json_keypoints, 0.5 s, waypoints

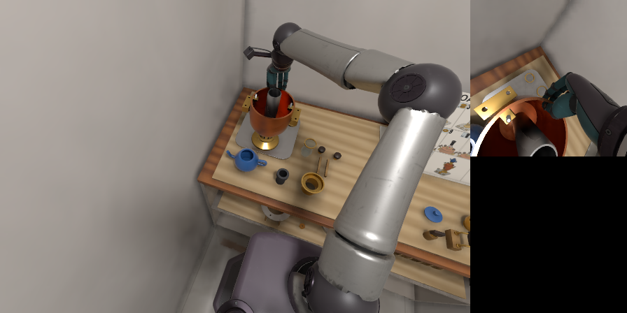R 619 265 199, -27 -15 -95, 90 32 -31, 0, tips 16 39 123, 22 54 125, 4 52 124, -12 44 119, -28 51 110. Base. Camera 8 179 764, 48 18 -86, 35 -94 0
{"arm": {"points": [651.7, 282.4, 313.5, 610.0, 261.7, 202.4, 627.9, 268.1, 196.3], "thumb": [15.9, 39.5, 123.3], "index": [21.5, 53.6, 125.0], "middle": [4.0, 52.0, 124.3], "ring": [-12.1, 44.1, 118.8], "little": [-27.6, 50.7, 109.6]}, "base": [0.0, 0.0, 0.000]}

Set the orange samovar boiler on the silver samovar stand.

{"arm": {"points": [652.6, 282.1, 301.3, 608.9, 261.5, 191.0, 626.8, 267.7, 184.6], "thumb": [13.9, 69.7, 108.2], "index": [19.0, 32.4, 114.3], "middle": [5.0, 41.7, 118.5], "ring": [-11.2, 41.0, 117.0], "little": [-27.5, 50.7, 109.6]}, "base": [0.0, 0.4, 0.001]}
